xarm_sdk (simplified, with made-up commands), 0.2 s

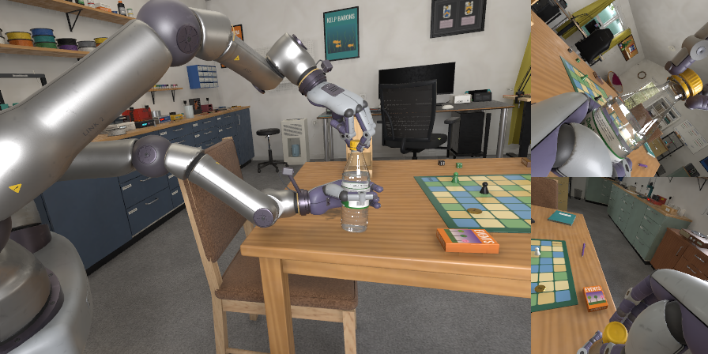R 690 -279 963, 29 -2 -96, -6 -100 0, 22, tips 20 32 137, 24 71 138, 5 69 137, -11 28 70. L 692 -322 848, 16 -99 4, -99 -16 1, 3, tips 18 -44 133, 24 -71 135, 5 -55 133, -13 -64 131. Camera 123 -700 1099, 57 78 -28, 79 -61 -10
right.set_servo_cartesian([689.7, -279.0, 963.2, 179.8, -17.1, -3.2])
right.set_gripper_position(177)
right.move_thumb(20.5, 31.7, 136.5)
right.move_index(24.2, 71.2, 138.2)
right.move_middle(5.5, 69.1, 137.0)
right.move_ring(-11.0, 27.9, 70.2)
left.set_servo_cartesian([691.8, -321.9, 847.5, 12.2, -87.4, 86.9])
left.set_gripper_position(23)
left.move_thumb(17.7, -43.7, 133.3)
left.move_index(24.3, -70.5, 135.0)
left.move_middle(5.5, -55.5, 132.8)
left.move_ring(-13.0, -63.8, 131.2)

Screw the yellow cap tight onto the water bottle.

right.set_servo_cartesian([690.5, -278.8, 963.2, 179.8, -17.1, 4.3])
right.set_gripper_position(56)
right.move_thumb(27.5, 65.7, 122.6)
right.move_index(22.3, 51.5, 131.2)
right.move_middle(5.5, 54.1, 130.0)
right.move_ring(-10.9, 27.9, 70.0)
left.set_servo_cartesian([692.3, -321.1, 845.7, 15.1, -86.9, 84.7])
left.set_gripper_position(0)
left.move_thumb(17.7, -59.7, 127.3)
left.move_index(25.3, -65.0, 134.2)
left.move_middle(5.5, -53.0, 131.6)
left.move_ring(-14.1, -63.1, 130.8)
